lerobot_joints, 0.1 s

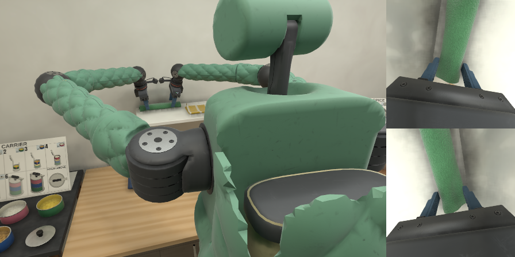R joints 96 8 -96 61 88 -66 -41, 1028 143 418, 34 20 -92, 93 8 36, 56. L joints 103 41 -107 78 95 -61 -50, 1013 293 419, 37 -14 -92, -93 -7 -36, 54. Torso joints 828. Base. Camera -357 246 850, 90 -15 -41, -17 -98 -2
{"right_j1.pos": 96.2, "right_j2.pos": 7.7, "right_j3.pos": -96.3, "right_j4.pos": 61.0, "right_j5.pos": 88.0, "right_j6.pos": -66.1, "right_j7.pos": -41.5, "right_grip.pos": 51, "left_j1.pos": 103.2, "left_j2.pos": 41.3, "left_j3.pos": -106.8, "left_j4.pos": 78.3, "left_j5.pos": 94.7, "left_j6.pos": -61.4, "left_j7.pos": -50.5, "left_grip.pos": 49, "t1.pos": 828.3, "forward.pos": 0.0, "left.pos": 0.0, "turn_left.pos": 0.0}

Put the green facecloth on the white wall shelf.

{"right_j1.pos": 96.3, "right_j2.pos": 8.4, "right_j3.pos": -96.6, "right_j4.pos": 62.6, "right_j5.pos": 86.3, "right_j6.pos": -64.5, "right_j7.pos": -40.1, "right_grip.pos": 51, "left_j1.pos": 103.3, "left_j2.pos": 41.9, "left_j3.pos": -107.0, "left_j4.pos": 79.6, "left_j5.pos": 92.8, "left_j6.pos": -59.7, "left_j7.pos": -49.3, "left_grip.pos": 49, "t1.pos": 828.3, "forward.pos": 0.0, "left.pos": 0.1, "turn_left.pos": 0.0}
